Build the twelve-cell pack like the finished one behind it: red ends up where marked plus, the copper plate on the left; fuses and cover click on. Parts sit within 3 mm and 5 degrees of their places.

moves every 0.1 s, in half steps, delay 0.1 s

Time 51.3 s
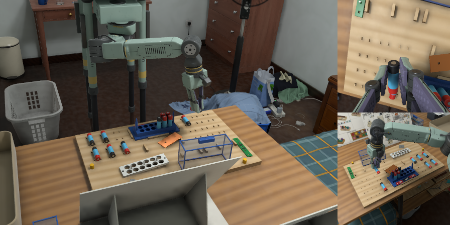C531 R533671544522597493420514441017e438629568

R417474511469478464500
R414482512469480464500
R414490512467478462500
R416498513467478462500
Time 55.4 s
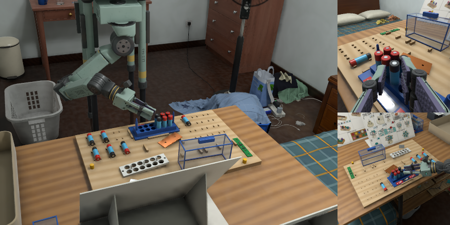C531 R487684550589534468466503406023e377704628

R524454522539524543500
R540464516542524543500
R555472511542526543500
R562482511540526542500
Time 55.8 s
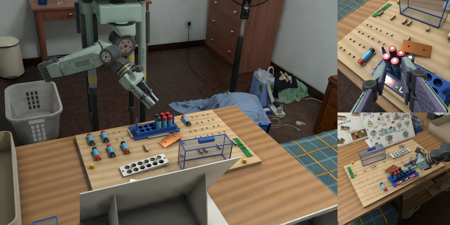C531 R491674555567568470447514416023e373667605

R567488510540524542500
R571494507540524545500
R573504504539524543500
R576514503537524542500
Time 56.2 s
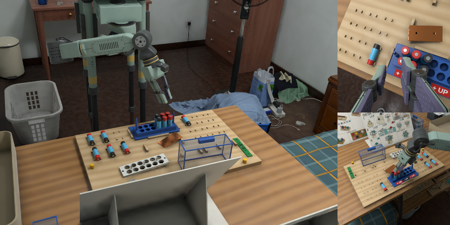C531 R503671557540590482430517431023e397636581

R576526503537524542500
R573540501536524540500
R564558500534522536500
R550570499528516530500
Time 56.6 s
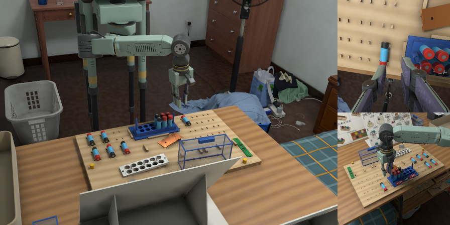C531 R521677557503599510413508451023e431627570

R531568500514510519500
R512552500505504508500
R501524498
hold
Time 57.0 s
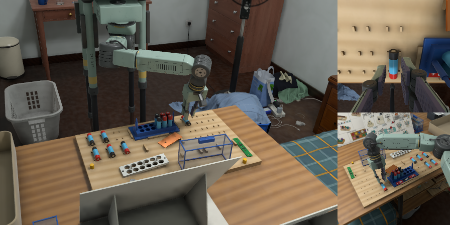C531 R528690557489596524409500460023e448633567

hold
R502518501
R502536501
R501536498
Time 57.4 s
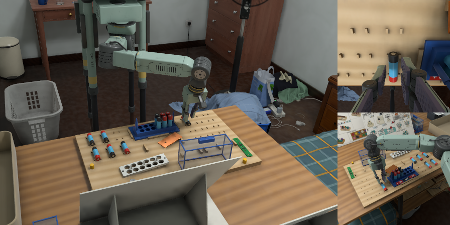C531 R529692557489597524409500460023e448634567

R501522498
R500512500
R500504500500500500489
hold
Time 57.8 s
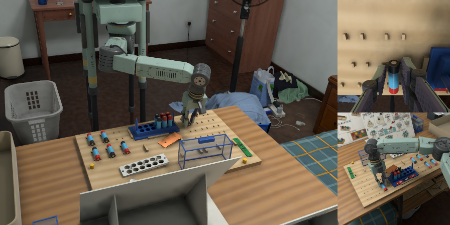C531 R529698557489597524409500459023e448637566

hold
hold
hold
hold
